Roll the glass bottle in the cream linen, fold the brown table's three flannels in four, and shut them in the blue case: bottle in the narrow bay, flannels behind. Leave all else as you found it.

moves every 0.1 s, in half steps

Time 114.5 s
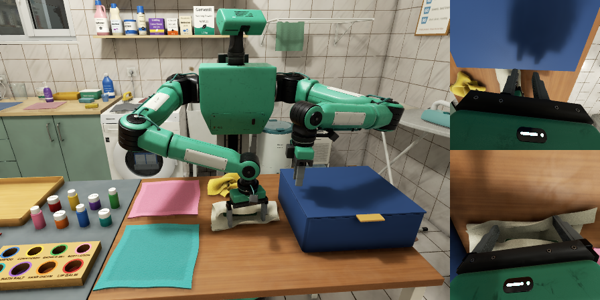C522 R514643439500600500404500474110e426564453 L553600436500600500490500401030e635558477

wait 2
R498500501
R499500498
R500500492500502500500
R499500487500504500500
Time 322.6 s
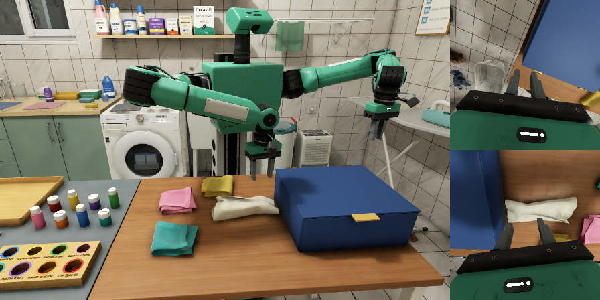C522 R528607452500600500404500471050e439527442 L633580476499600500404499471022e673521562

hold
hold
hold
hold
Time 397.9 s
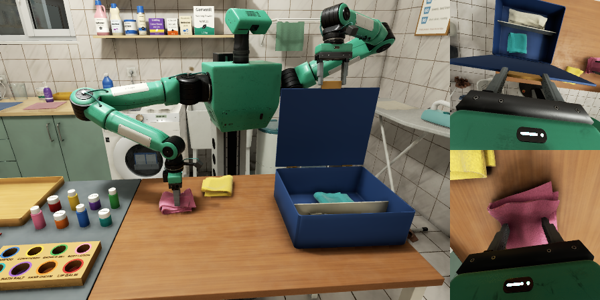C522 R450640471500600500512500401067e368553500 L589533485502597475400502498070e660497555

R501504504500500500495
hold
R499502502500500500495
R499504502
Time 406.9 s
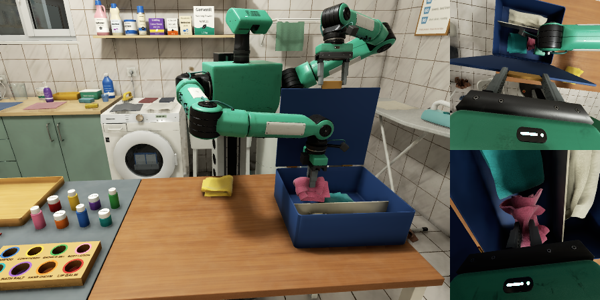C522 R573619458500600500503500400016e481554448 L589533485502597475400502498070e660497555

R493532502
R489532503
R487530503
R485530500500502500500
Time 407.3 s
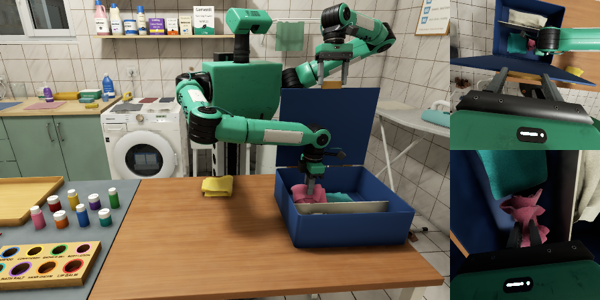C522 R571626459500600500503500400016e480558448 L589533485502597475400502498070e660497555

R485530500
R483528502
R482528504
R481528501
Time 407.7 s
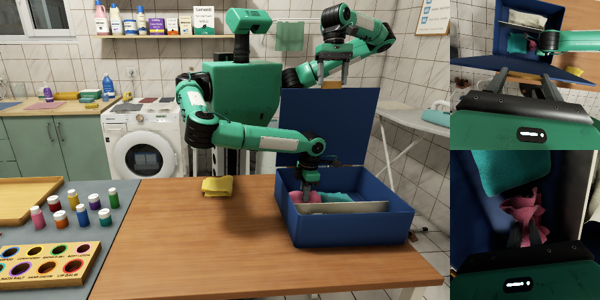C522 R568633458500600500502500400016e478561448 L589533485502597475400502498070e660497555

R482524499
R485516500
R491508504
R495504503
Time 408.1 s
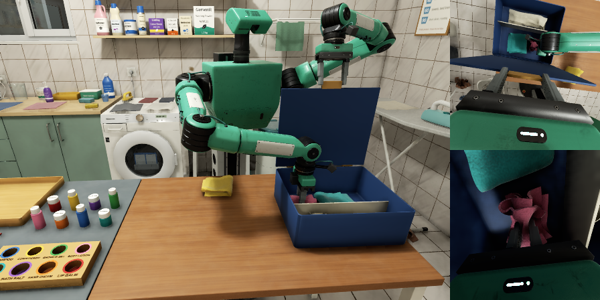C522 R565637458500600500502500400016e475563448 L589533485502597475400502498070e660497555

hold
hold
hold
R498502501500500500540
R498504501500500500540
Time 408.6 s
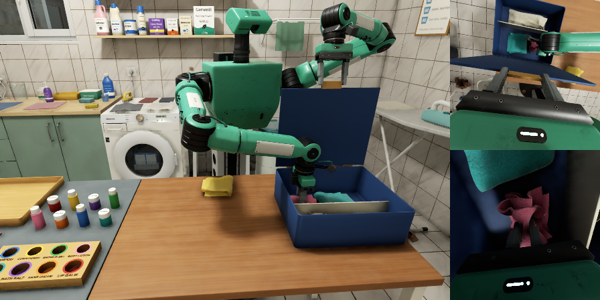C522 R565638458500600500502500400028e475563448 L589533485502597475400502498070e660497555

R498504501500500500540
R499502502500500500533
hold
hold
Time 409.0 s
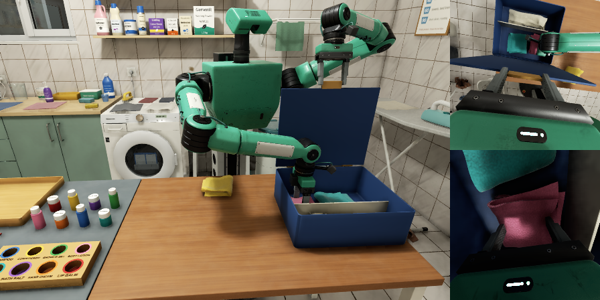C522 R565639458499600500502500400082e476564448 L589533485502597475400502498070e660497555

hold
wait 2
R498482501
R498464501501500498500 L498496501502498501500
R498450499
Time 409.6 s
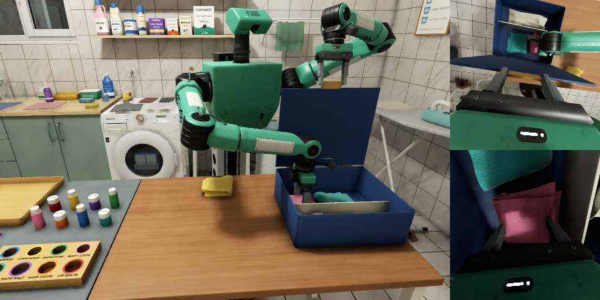C522 R565635458500600500502500400082e475562447 L589533485502597475400502498070e660497555

R498442501
R498436501
R496436499
R494436498
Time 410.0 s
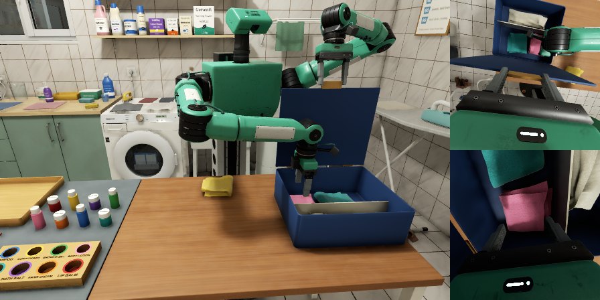C522 R565620458500600500502500400082e474555446 L589533485502597475400502498070e660497555

R494436498
R493438496
R491440495
R492452498
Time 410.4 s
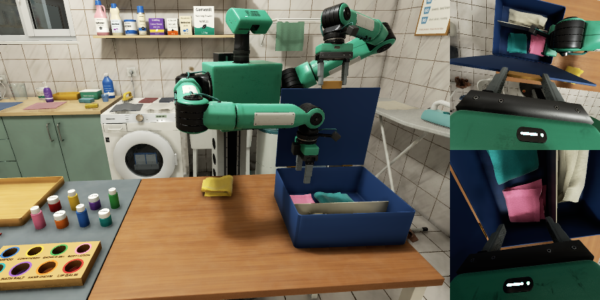C522 R564607457500600500502500400082e472548446 L589533485502597475400502498070e660497555

R495466497
R496482499
hold
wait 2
L497498503
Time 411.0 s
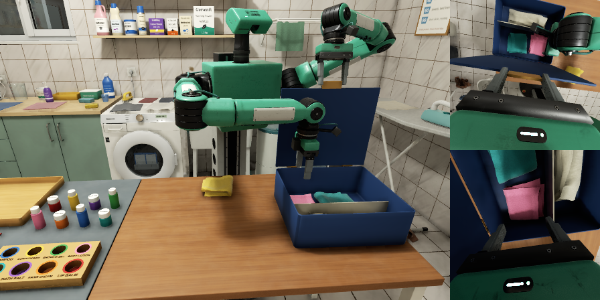C522 R564604457500600500502500400082e471546446 L589533485502597475400502498070e660497555

R498500501e500492500 Le501496496
Re500488500 Le503490497
Re500490500 Le503486495
Re500490500 Le505482495
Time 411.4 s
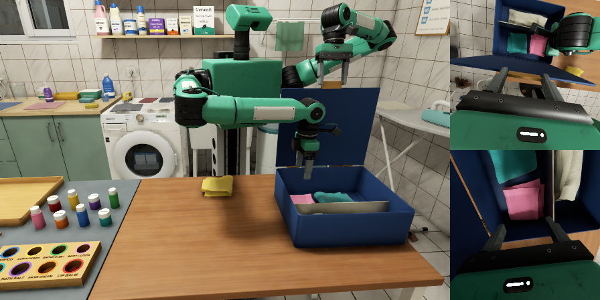C522 R564604457500600500502500400082e471543446 L589533485502597475400502498070e660495555

Re502488501 Le506480493
Re502486501 Le506478493
R498500501e502486501 L497500503e506476493
Re502484501 Le506476491
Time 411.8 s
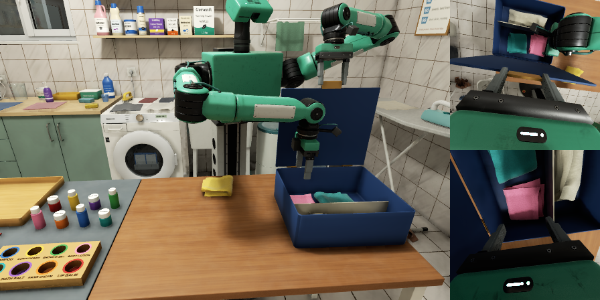C522 R564604457500600500502500400082e472540446 L589533485502597475400502498070e662490555

Re501482502 Le506474491
Re501482502 Le505474491
Re501484502 Le505476491
R498498501e501486502 L497498503e503478490
